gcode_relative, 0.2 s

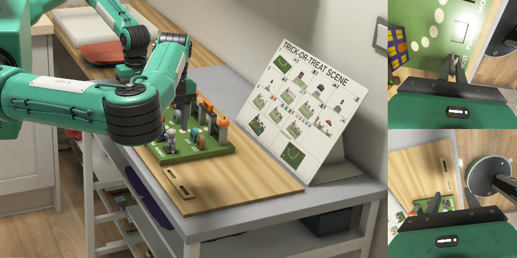R 498 -153 982, 0 0 -100, -97 -26 0, 60. L 443 275 860, 0 0 -100, -96 -28 0, 16. Base. Camera 294 -1576 1709, 16 88 -45, 99 -16 5

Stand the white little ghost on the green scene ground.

T2 G91 G1 X-0.1 Y0.6 Z-1.5 A0.2 B0.6 C0.0 S30.6
